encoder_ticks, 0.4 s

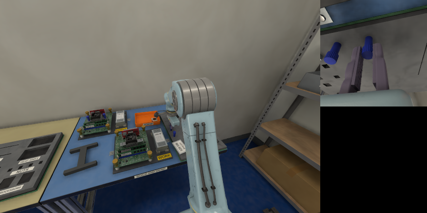R joints -2 25 -13 100 -11 65 59, 548 -61 36, 0 0 -100, 100 0 0, 15. Torso joints 387. Camera 26 160 528, 82 -23 -53, -28 -96 0
2023,2335,1902,3187,1923,2789,2721,15,387

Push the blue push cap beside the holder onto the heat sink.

2022,2333,1902,3184,1920,2795,2720,0,387
